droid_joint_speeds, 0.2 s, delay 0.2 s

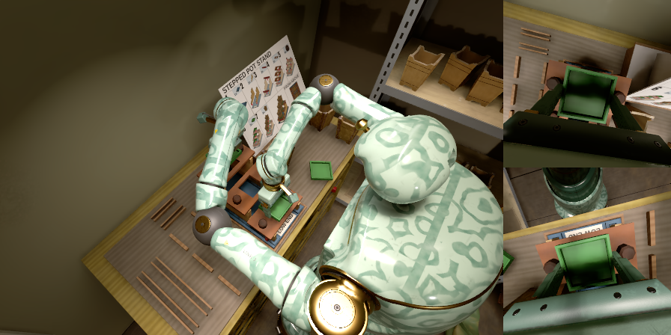R joints 106 11 -105 109 125 -87 121, 355 4 922, -13 0 -99, 1 100 0, 85. L joints 91 5 -64 77 112 -136 -67, 571 5 1046, 25 1 -97, 0 -100 -1, 85. Torso joints 296. Base. Camera 148 371 1739, 37 -44 -82, -79 -61 -3

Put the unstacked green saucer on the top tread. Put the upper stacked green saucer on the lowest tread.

[0.00, -0.01, 0.00, -0.01, 0.00, 0.00, 0.00, 0.32, -0.04, 0.01, 0.00, 0.03, -0.04, 0.02, -0.01, 0.32, 0.000, 0.000, 0.000, 0.00]
